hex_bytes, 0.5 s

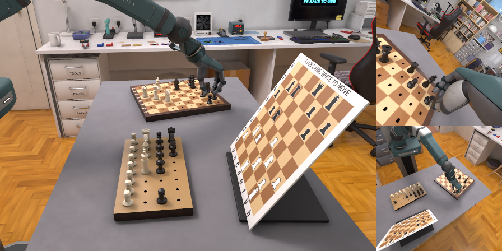R 73 358 942, 0 100 0, 93 0 36, 16, tips 15 31 125, 24 62 126, 6 62 125. Camera 1274, 0 46 89, 100 0 0

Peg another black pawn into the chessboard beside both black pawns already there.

47D5855888097F0956DD77FF81D7FE7FF7F87FF8017FB800
